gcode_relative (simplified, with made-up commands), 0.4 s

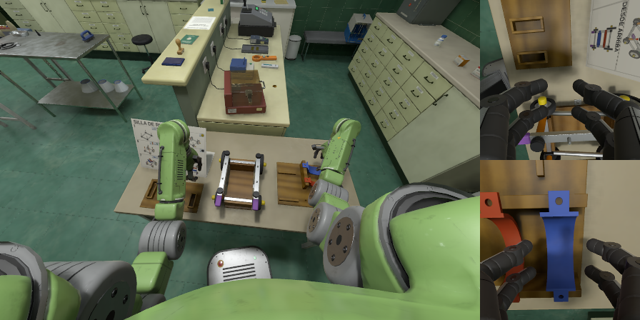R 501 -498 94, 0 0 -100, 97 -23 0, 63, tips 19 -39 147, 18 39 146, -18 39 146, -18 -39 146. L 480 145 188, 0 0 -100, 94 -34 0, 29, tips 19 22 147, 18 -23 147, -18 -22 146, -18 23 147. Base. Head -8 56. Camera 104 -12 812, 55 -8 -83, -14 -99 0

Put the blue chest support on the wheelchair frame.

T1 G91 G1 X-4.2 Y-8.9 Z-14.2 A0.0 B0.2 C-0.3 S63.5
T2 G91 G1 X0.0 Y0.0 Z0.0 A0.0 B0.0 C0.0 S28.8
